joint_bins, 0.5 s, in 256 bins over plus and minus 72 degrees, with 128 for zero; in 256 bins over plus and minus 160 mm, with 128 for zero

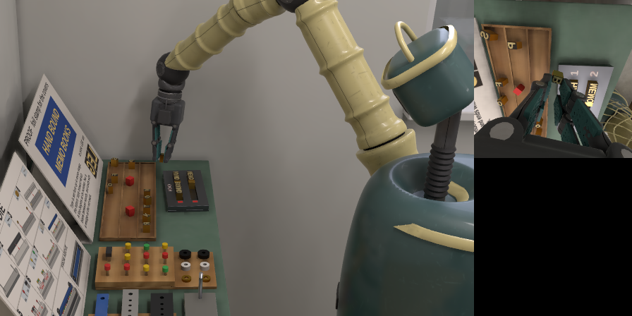R joints 148 13 -26 98 17 -51 47, 704 -517 83, 6 16 -99, -100 -5 -7, 16. Torso joints 443. Base. Camera 214 1326 997, 14 -89 -43, -98 -18 5

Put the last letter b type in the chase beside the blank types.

148 134 131 159 121 149 103 0 128 128 128 128
